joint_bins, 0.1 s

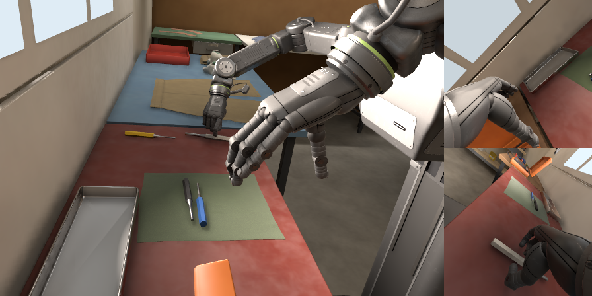R joints 92 81 -118 101 125 -48 -75, 416 -350 17, -1 0 -100, 30 95 0, 23, tips 14 15 90, 14 64 92, 6 36 62, -8 34 55, -18 33 50. L joints 147 79 -129 130 80 -72 51, 441 298 254, 0 0 -100, -100 0 0, 81, tips 13 10 103, 18 -89 104, 3 -90 105, -11 -90 102, -24 -88 86. Torso joints 671. Base. Camera 560 612 425, -15 -89 -42, -99 12 10

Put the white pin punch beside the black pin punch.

126 127 128 127 129 129 126 73 128 128 128 128 128 128 128 128 128 128 128 128 128 128 128 128 128 128 128 128 128 128 255 128 128 128 128 128 128 128 128 128 128 128 128 128 128 128 128 128 128 128
